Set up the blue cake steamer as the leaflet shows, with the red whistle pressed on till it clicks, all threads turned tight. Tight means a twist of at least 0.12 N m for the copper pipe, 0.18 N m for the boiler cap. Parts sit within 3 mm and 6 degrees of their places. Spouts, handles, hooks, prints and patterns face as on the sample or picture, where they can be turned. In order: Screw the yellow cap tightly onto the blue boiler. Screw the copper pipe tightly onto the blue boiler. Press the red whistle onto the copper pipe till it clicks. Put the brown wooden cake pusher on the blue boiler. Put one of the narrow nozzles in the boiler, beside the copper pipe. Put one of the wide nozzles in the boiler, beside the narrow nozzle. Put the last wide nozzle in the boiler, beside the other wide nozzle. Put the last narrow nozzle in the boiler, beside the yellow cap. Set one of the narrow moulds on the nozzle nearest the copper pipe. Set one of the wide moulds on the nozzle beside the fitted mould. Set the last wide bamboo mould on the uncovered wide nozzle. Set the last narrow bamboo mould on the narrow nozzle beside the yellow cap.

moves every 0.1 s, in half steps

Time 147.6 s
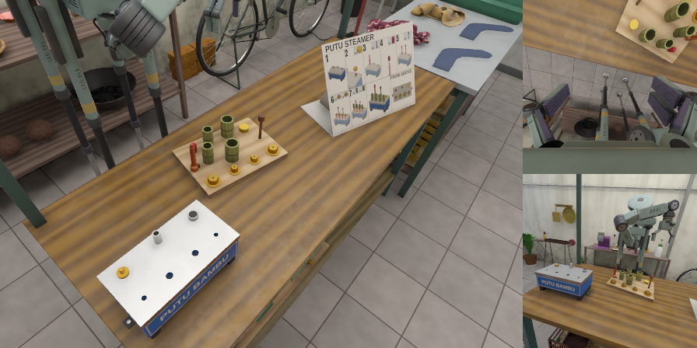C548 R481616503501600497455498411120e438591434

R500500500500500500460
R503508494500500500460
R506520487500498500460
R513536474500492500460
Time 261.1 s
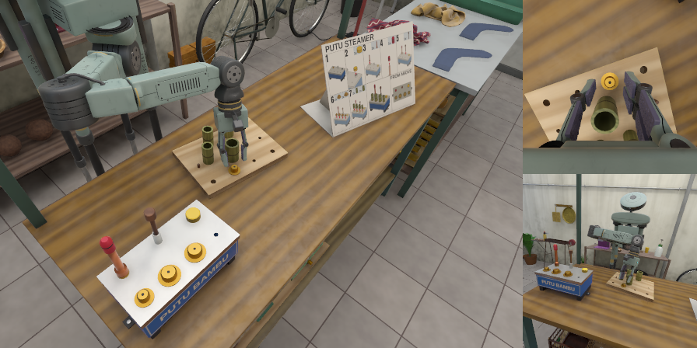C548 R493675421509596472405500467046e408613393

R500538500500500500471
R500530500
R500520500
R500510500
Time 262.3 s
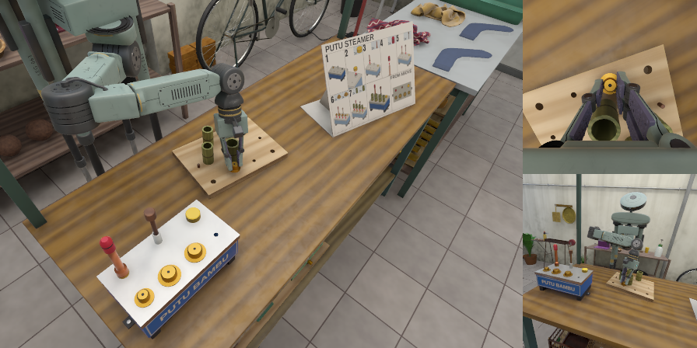C548 R493679421509596472405500467021e409614393

R497452465500498500500
R496448442500494500500
R492446422500492500500
R490448410500490500500
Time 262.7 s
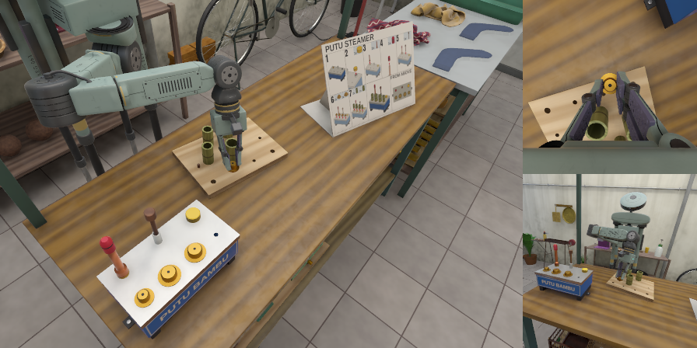C548 R492668409510596473407500464021e401611394

R490452404500490500500
R490454404499490499500
R491456406497490500500
R491456403497490500500e483504501
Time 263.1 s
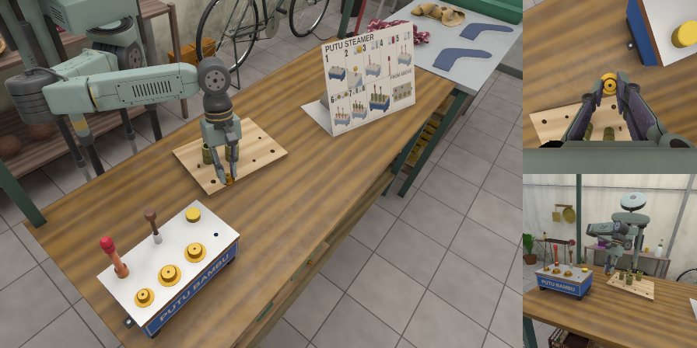C548 R490658388513596474410500457021e393610394

R491458403500490500500
R491460403500490500500
R490462399497490500500
R490472401497490500500
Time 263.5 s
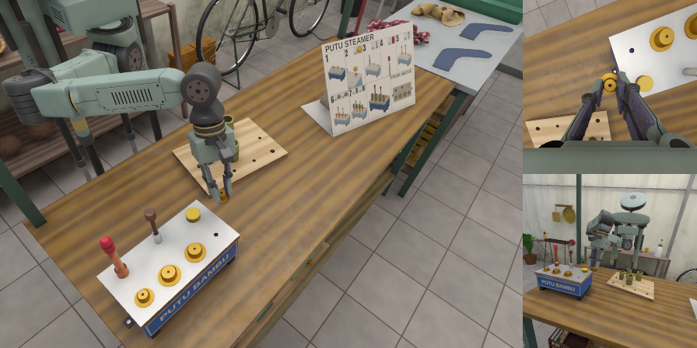C548 R488649366514596475413500450021e392611394

R490494410499492499500
R494516424499496499500
R496528453497498500500
R501530482
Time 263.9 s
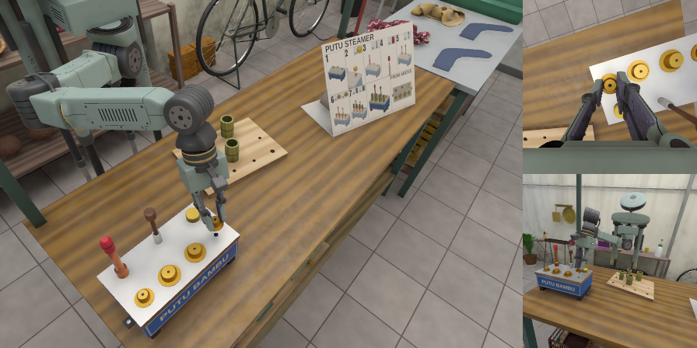C548 R486649351516596476415500447021e393614393

R503518497
R500508500
hold
hold
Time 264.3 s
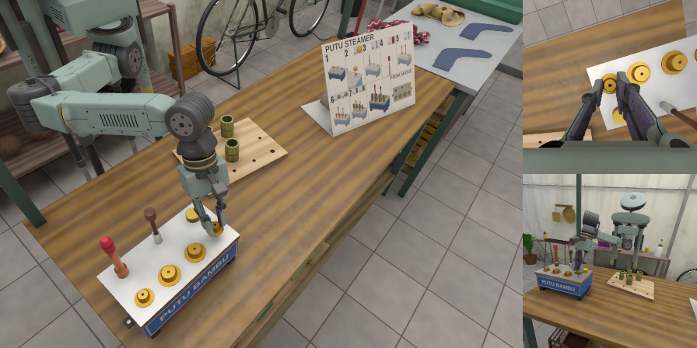C548 R486653350515596475416500446021e393615393

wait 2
R501504501
R501508501
R501512501
R500514500
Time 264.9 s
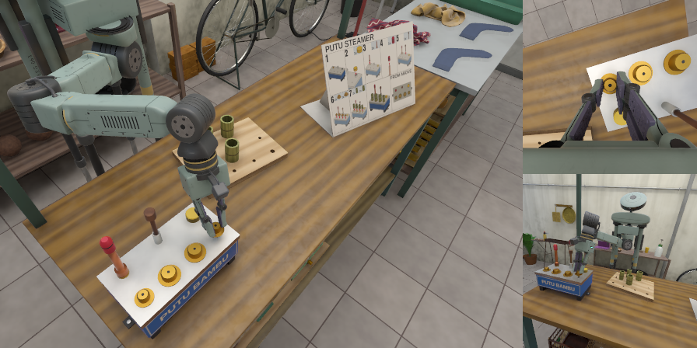C548 R486654350515596475416500446021e393615393

R500516500
R500516500
R500514500
R500514500
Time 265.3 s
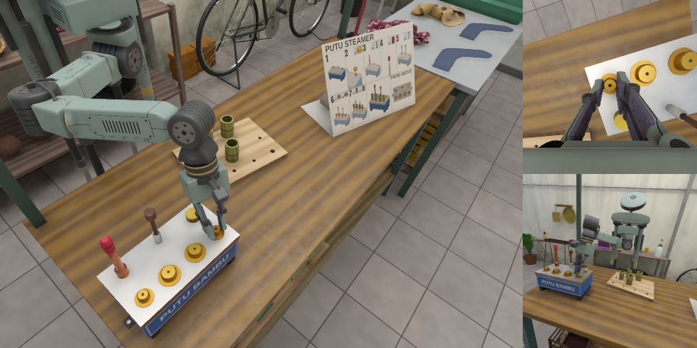C548 R486658350515596475416500446021e392617393

R500508500
hold
R500500500
hold
R500500500500500500516
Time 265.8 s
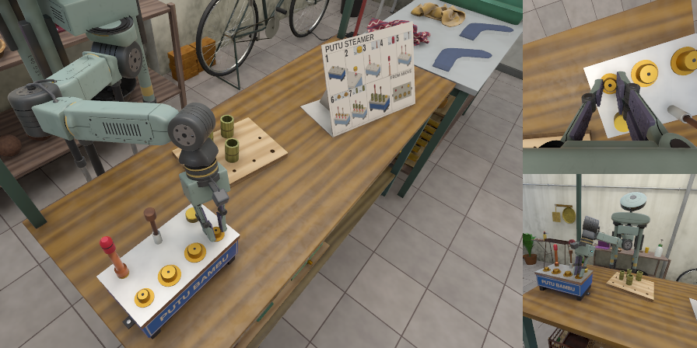C548 R486659350516596475416500446021e392618393

hold
hold
hold
hold
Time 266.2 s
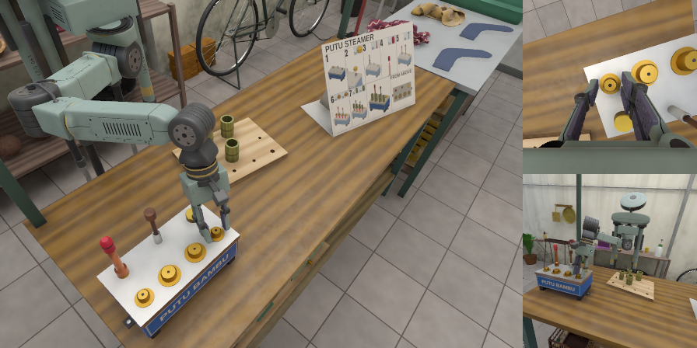C548 R486659350515596475416500446037e392618393

hold
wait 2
R499484504500500500519
R498470514
R492466544500498500500
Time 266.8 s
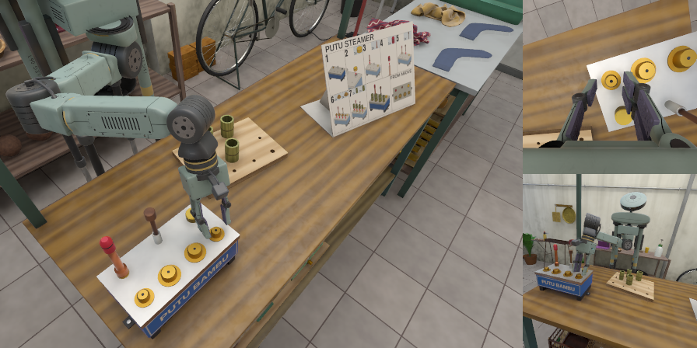C548 R486655352516596475416500446046e392616393

R486470574501494501500
R485482594501492501500
R484492604501492501500
R481498610503490503500
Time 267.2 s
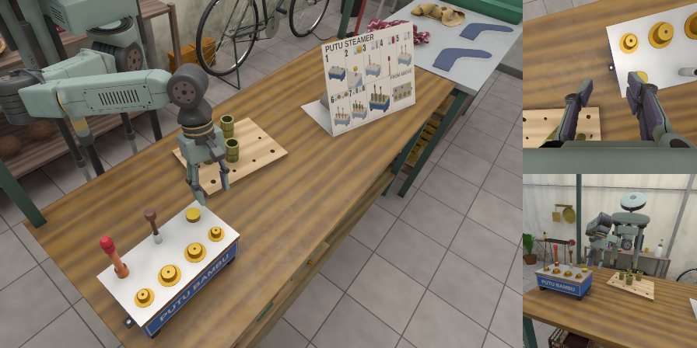C548 R482651374516596476419499441056e385612395

R481500610503490503500e479498505
R481502610504490501500
R482504608506490503500
R482504608504492504500
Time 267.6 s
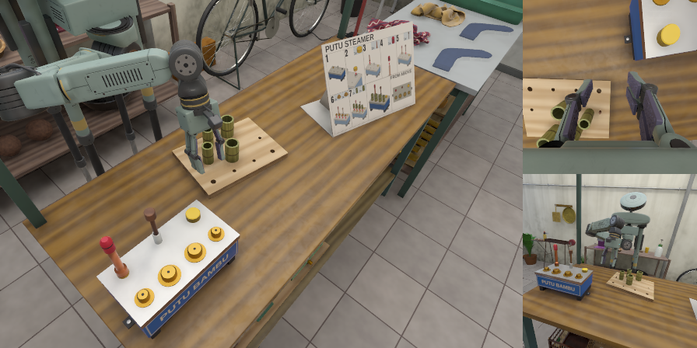C548 R478652397517596479423499436056e380611396

R483506611503492503500
R481512610504490501500
R482522606504490501500
R486536590504492501500
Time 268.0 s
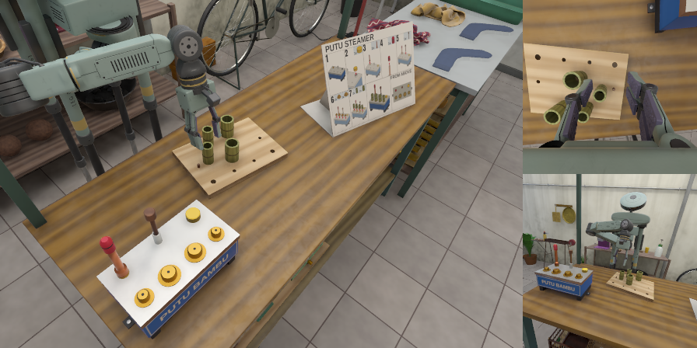C548 R474655421517597481428499431056e381609397

R489548574504494501500
R492546544
R497536519
R500520506
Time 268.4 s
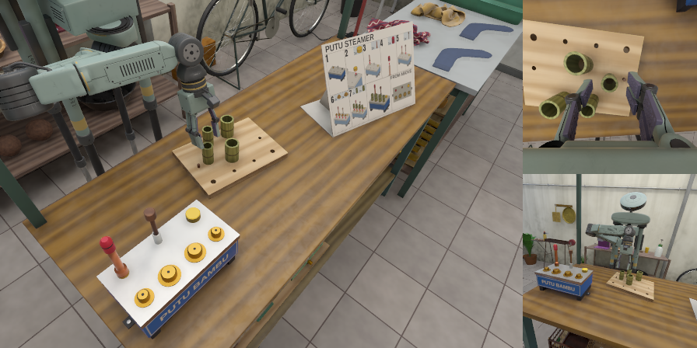C548 R473664429517597483429500429056e383610396

R500506503
hold
hold
hold
R501512499
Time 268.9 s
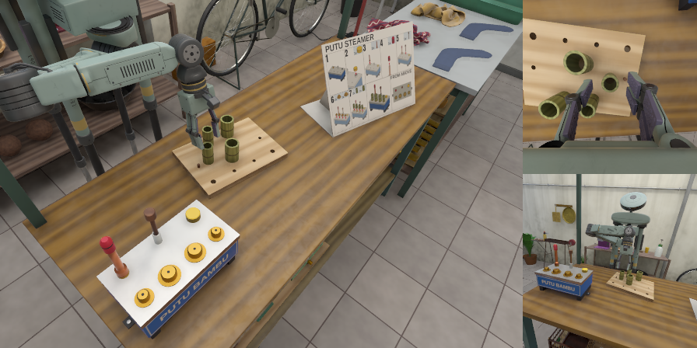C548 R473664429517597483429500429056e383611396

R500524500
R500538500e501522493
R500546500
R500542500
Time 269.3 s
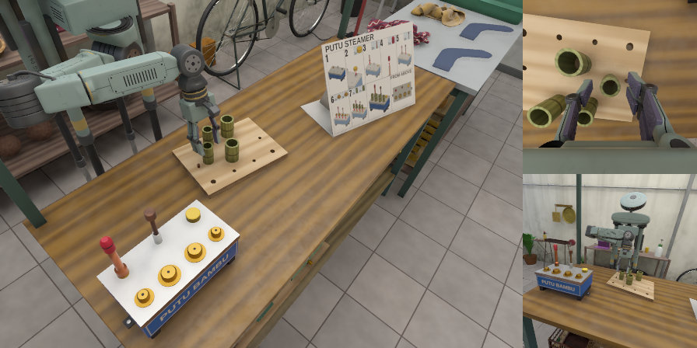C548 R473672429517597483429500429056e384615395

R500532500500500500473
R500522500
R500514500
R500508500
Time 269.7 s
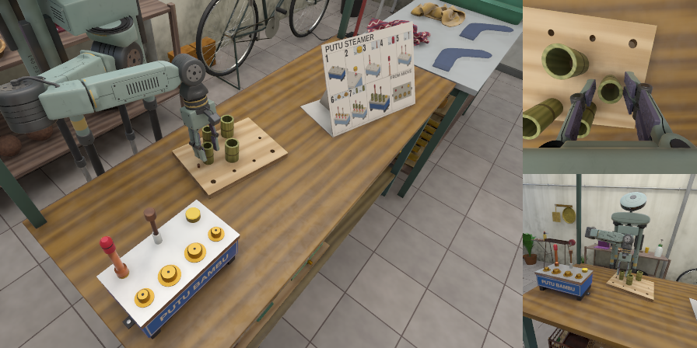C548 R473677429517597483429500429042e384617394

R500504500
hold
hold
R499486499500500500495
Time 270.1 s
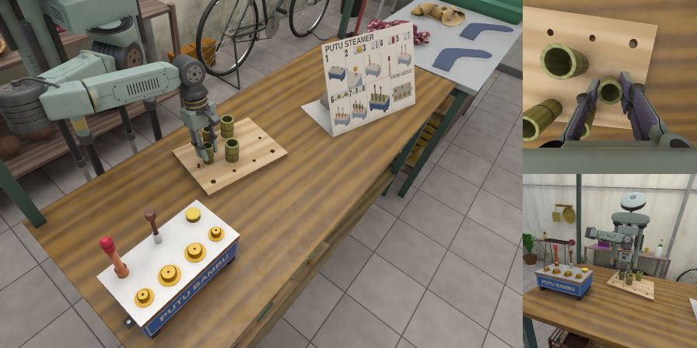C548 R473678429517597483429500429033e384617394

R499466499
R498442493500502500500
R499426483500506500500
R496412469500512500500
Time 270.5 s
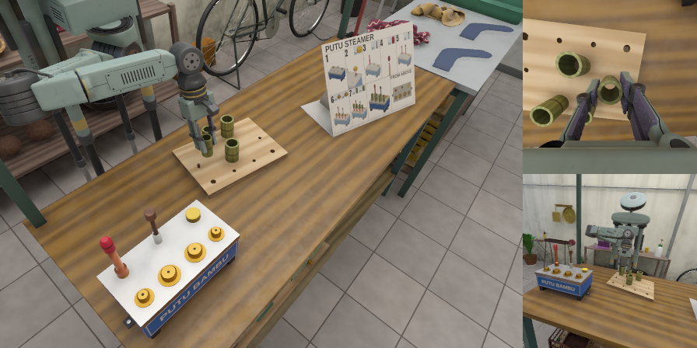C548 R472668428517597483428500430032e382612396

R494410456500518500500
R490412442500522500500e484472515
R490422431499524501500
R489430423499524501500
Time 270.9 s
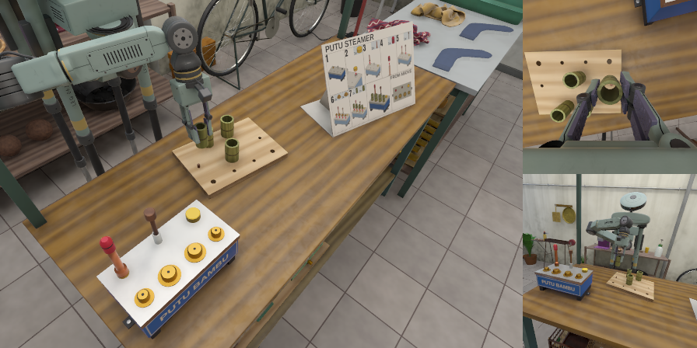C548 R471649417515597481420500441032e378606399

R489436417499524501500
R487442413499524499500
R486448411499524499500
R486452406497524500500
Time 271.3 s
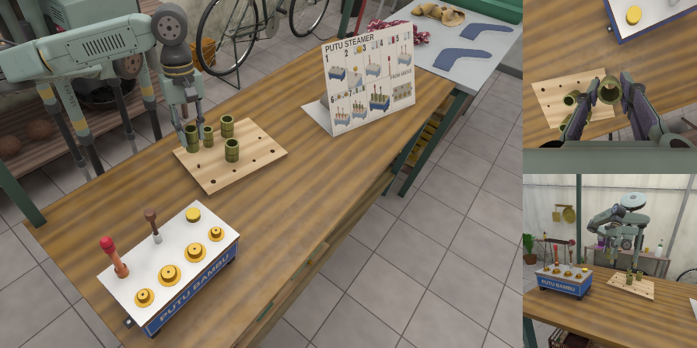C548 R468636399511597479410501456032e375601402

R487458404499524501500
R486462403499524501500
R485466400497524500500
R485466400497524500500
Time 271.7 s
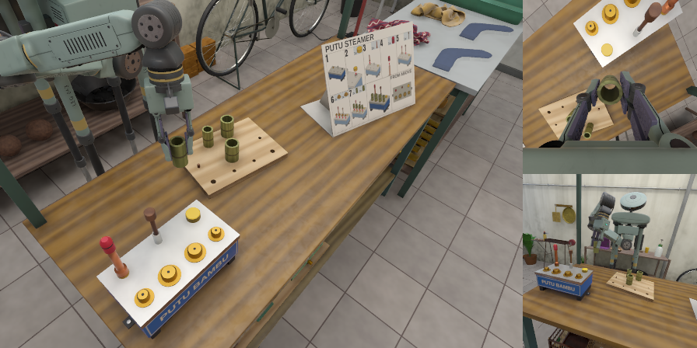C548 R465626378506597478404500473032e377597403

R485468400497522500500
R487472399499524499500
R485476397497524500500
R487482399497522500500
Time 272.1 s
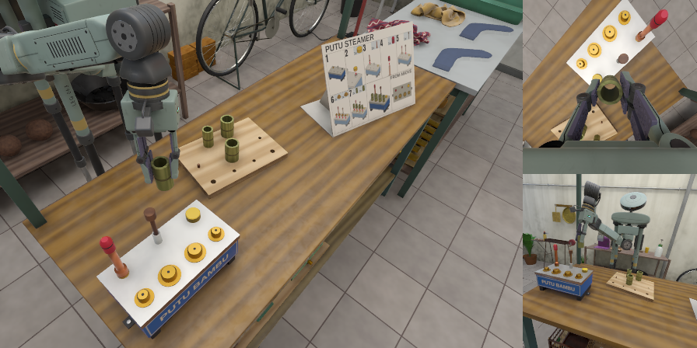C548 R461619354502597477400500493032e384595402

R485488397497524500500
R487498396497524500500
R487510396497524500500
R487528402496524502500
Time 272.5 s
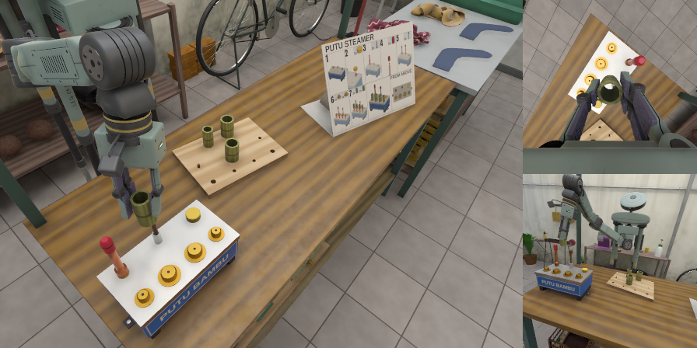C548 R458618331498597478401500511032e397595400

R489546409496522502500
R491568424497520500500
R493586439497518500500
R497588462497512500500
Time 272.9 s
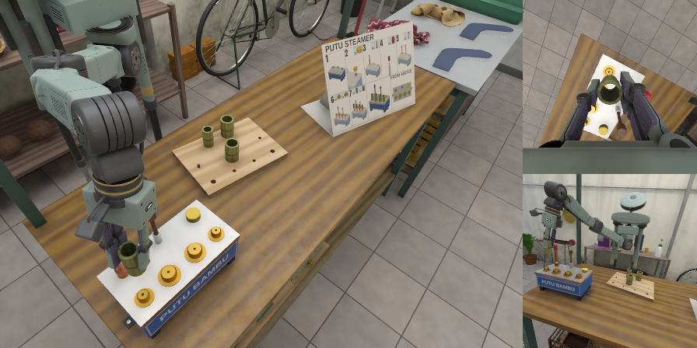C548 R455632315494597477403500526032e408602397

R499580480499508501500
R500562492
R503542497
R501520499
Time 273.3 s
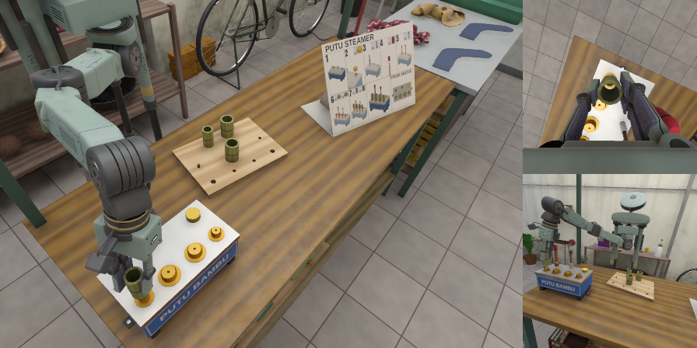C548 R455644312493597477404500529032e405609394

hold
hold
hold
hold
R501504501
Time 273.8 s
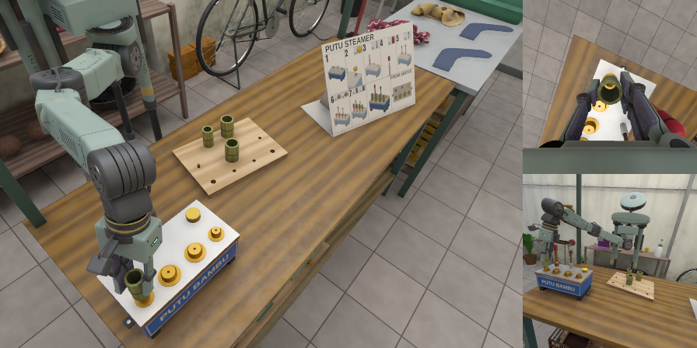C548 R455646312493597477404500529032e405609394

R500510500
R500514500
R500516500
R500518500
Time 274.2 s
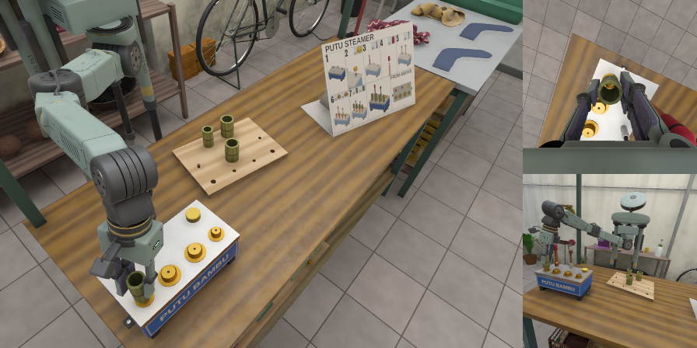C548 R455649312493597477404500529032e404610394

R500518500
R500516500
R500516500
hold
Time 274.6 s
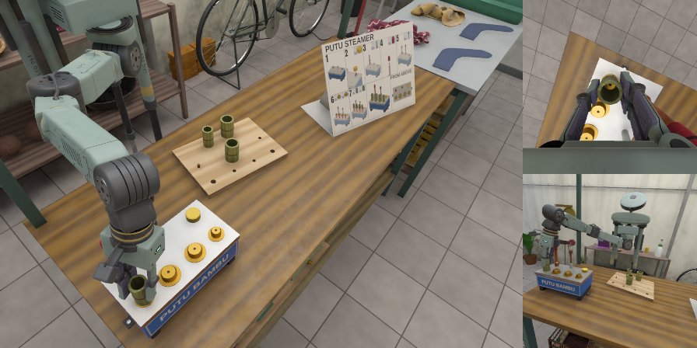C548 R455653312493597477404500529032e403612393

hold
R500500500
hold
R500500500500500500515
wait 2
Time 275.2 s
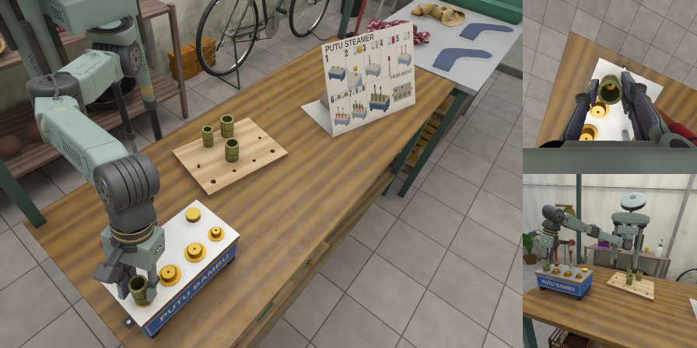C548 R455653312493597477404500529038e402612393

hold
hold
hold
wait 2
R500484500
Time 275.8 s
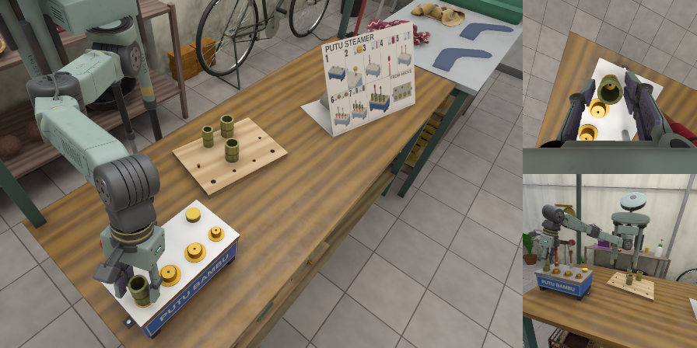C548 R455653312493597477404500529048e402612393

R500466503
R502442507
R503424514500500500518
R508414529
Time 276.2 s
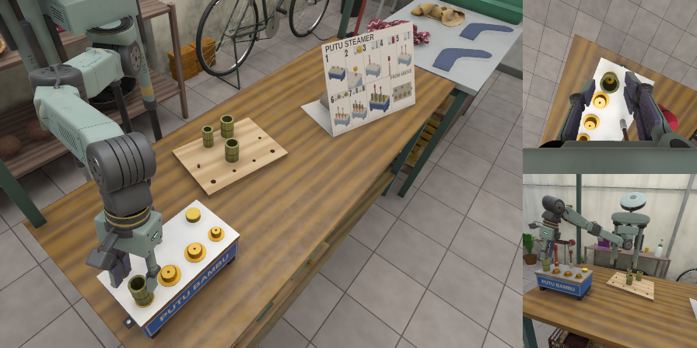C548 R456641313493597477404500529049e405606395

R514416548500498500500
R519432568500492500500e469468513
R524454584499484501500e452478511
R528478594499476501500
